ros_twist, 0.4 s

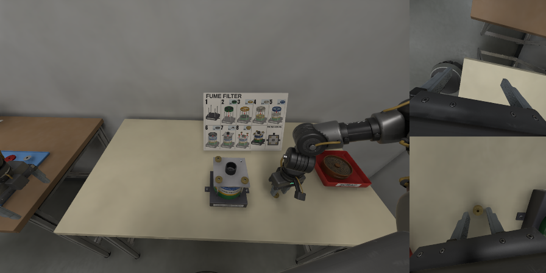R 372 -389 895, -1 0 -100, 2 100 0, 38. L 501 470 1012, 0 0 -100, 96 -28 0, 110. Base. Camera 130 -19 1520, 70 -17 -69, -24 -97 0

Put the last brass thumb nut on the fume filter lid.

right_twist: {linear: {x: 0.000, y: -0.001, z: -0.009}, angular: {x: 0.00, y: -0.01, z: 0.02}}
right_gripper: {position: 0.038}
left_twist: {linear: {x: 0.000, y: 0.000, z: 0.000}, angular: {x: 0.00, y: 0.00, z: 0.00}}
left_gripper: {position: 0.110}
cmd_vel: {linear: {x: 0.000, y: 0.000}, angular: {z: 0.000}}
